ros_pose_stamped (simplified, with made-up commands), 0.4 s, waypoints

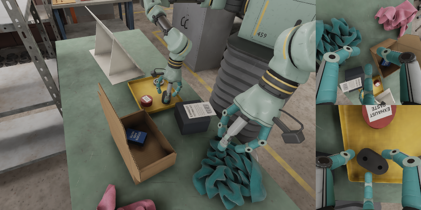R 404 -247 899, 20 -1 -98, -76 -64 -15, 62, tips 0 -39 147, 33 20 147, -34 20 147. L 586 118 1101, 34 -10 -93, 93 -6 35, 40, tips 0 28 147, 24 -14 147, -24 -14 147. Base. Camera 882 171 1460, -50 -50 -71, -72 69 3
right_pose: {position: {x: 0.4037, y: -0.2469, z: 0.8990}, orientation: {x: -0.899, y: 0.425, z: -0.095, w: 0.037}}
right_gripper: {position: 0.0618}
right_thumb: {thumb_x: 0.0000, thumb_y: -0.0392, thumb_z: 0.1469}
right_index: {index_x: 0.0335, index_y: 0.0195, index_z: 0.1467}
right_middle: {middle_x: -0.0335, middle_y: 0.0195, middle_z: 0.1469}
left_pose: {position: {x: 0.5856, y: 0.1183, z: 1.1009}, orientation: {x: 0.721, y: 0.669, z: 0.092, w: 0.158}}
left_gripper: {position: 0.0401}
left_thumb: {thumb_x: 0.0000, thumb_y: 0.0279, thumb_z: 0.1468}
left_index: {index_x: 0.0245, index_y: -0.0140, index_z: 0.1469}
left_middle: {middle_x: -0.0244, middle_y: -0.0139, middle_z: 0.1469}
base: {forward: 0.0000, left: 0.0000, turn_left: 0.000}

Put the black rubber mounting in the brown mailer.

right_pose: {position: {x: 0.4028, y: -0.2470, z: 0.8858}, orientation: {x: -0.899, y: 0.425, z: -0.096, w: 0.038}}
right_gripper: {position: 0.0620}
right_thumb: {thumb_x: 0.0000, thumb_y: -0.0388, thumb_z: 0.1472}
right_index: {index_x: 0.0338, index_y: 0.0198, index_z: 0.1468}
right_middle: {middle_x: -0.0334, middle_y: 0.0190, middle_z: 0.1470}
left_pose: {position: {x: 0.5854, y: 0.1183, z: 1.1010}, orientation: {x: 0.721, y: 0.669, z: 0.092, w: 0.158}}
left_gripper: {position: 0.0396}
left_thumb: {thumb_x: 0.0000, thumb_y: 0.0268, thumb_z: 0.1467}
left_index: {index_x: 0.0247, index_y: -0.0137, index_z: 0.1469}
left_middle: {middle_x: -0.0237, middle_y: -0.0134, middle_z: 0.1469}
